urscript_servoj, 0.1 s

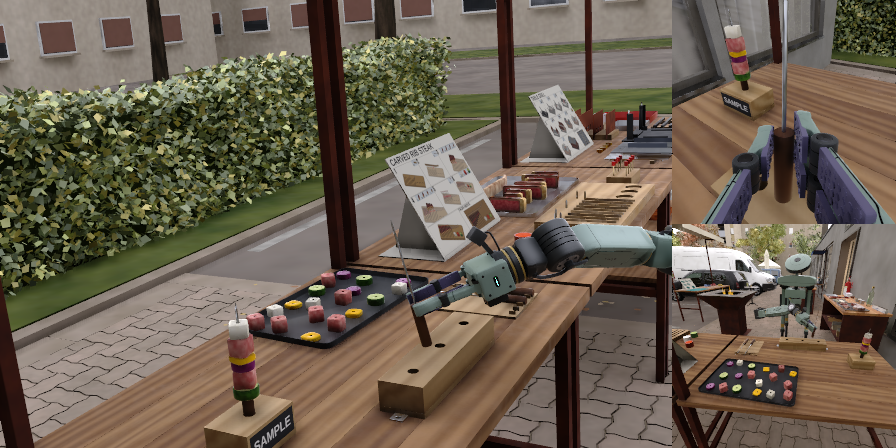R joints 60 84 -75 135 -128 44 49, 727 195 973, 68 67 -30, 68 -73 -6, 17. Torso joints 562. Base. Camera 71 1264 1437, 59 -77 -24, -80 -59 -9
servoj([1.0507, 1.4679, -1.3148, 2.3550, -2.2391, 0.7621, 0.8559])
rq_move(220)
set_torso([0.562])
set_base([0.000, 0.000, 0.0000])

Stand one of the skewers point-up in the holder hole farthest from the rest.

servoj([0.9830, 1.3175, -1.3686, 2.3824, -2.4973, 0.7290, 0.8621])
rq_move(255)
